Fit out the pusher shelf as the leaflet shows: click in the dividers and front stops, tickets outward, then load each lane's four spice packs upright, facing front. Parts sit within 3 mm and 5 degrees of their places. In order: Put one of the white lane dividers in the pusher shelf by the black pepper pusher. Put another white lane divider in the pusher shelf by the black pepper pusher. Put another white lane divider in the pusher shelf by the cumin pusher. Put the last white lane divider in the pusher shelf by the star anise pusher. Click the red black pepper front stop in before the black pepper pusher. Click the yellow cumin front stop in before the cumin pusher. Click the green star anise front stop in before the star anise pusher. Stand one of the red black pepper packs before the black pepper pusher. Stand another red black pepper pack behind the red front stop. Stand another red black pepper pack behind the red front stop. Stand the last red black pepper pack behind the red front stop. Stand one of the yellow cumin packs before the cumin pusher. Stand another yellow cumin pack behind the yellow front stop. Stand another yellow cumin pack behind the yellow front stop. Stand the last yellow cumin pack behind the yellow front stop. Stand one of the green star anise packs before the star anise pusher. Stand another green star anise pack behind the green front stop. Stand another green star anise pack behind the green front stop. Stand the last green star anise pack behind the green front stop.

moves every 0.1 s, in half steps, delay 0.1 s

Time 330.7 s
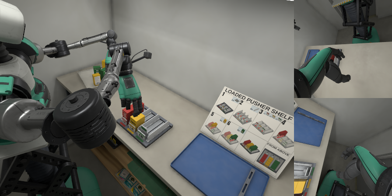C536 R493606383498599516541516410051t515514624i524580626m506580625r490540566l478539560e473558315 L448632502509598516512483598064t515493624i524414626m506414625r490460566l478461560e373600504

L441534564504534512500e480476510
L439534565506534511500e479478508
L439532565506534511500e480478507
L439532565506534511500e482482506
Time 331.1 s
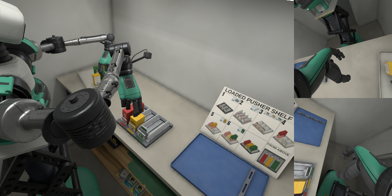C536 R493606383498599516542516410051t515514624i524580626m506580625r490540566l478539560e473558315 L435639516505598517538482591064t515493624i524414626m506414625r490460566l478461560e368595506

L439532565507536510500e481490504
L440532567507536510500e480496503
L442534566509534508500e480500503
L447532559509532508500e478502501
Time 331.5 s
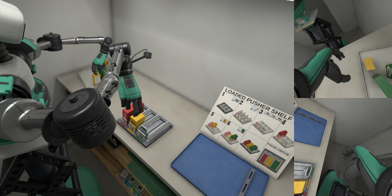C536 R493606383498599516542516410051t515514624i524580626m506580625r490540566l478539560e473558315 L422647531502598521562482577064t515493624i524414626m506414625r490460566l478461560e363592507

L454526549508528507500
L466522538506520505500
L478518527504514502500
L485514516503510500500
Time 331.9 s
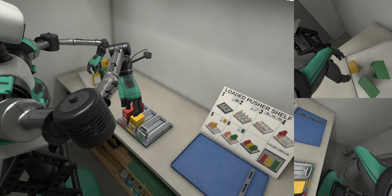C536 R493606383498599516542516410051t515514624i524580626m506580625r490540566l478539560e473558315 L411653542502597525577483562064t515493624i524414626m506414625r490460566l478461560e359593507

L490510510503506500500
hold
L498500501
L500500500
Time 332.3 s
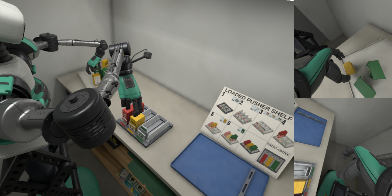C536 R493606383498599516541516410051t515514624i524580626m506580625r490540566l478539560e473558315 L409655545503596526580482557064t515493624i524414626m506414625r490460566l478461560e358593507

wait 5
L501498502
hold
hold
hold
L502506506501500502500
